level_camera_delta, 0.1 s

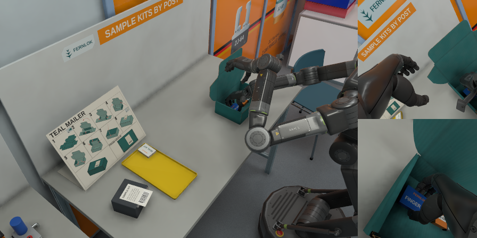R 285 1101 1321, -2 100 2, -77 -3 64, 45, tips 15 17 124, 21 77 125, 4 77 125, -13 77 122, -27 74 109. L 255 784 1186, -22 93 30, 55 37 -74, 67, tips 15 -6 125, 21 -88 125, 4 -88 126, -13 -88 122, -27 -89 109. Base. Camera 1125, -1 66 75, 100 2 0

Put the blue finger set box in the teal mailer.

R501504500500500500487t500499500i500501500m500501500r500501500l500501500 L500500500500500500501t500500500i500500500m500500500r500500500l500498500 B500500500
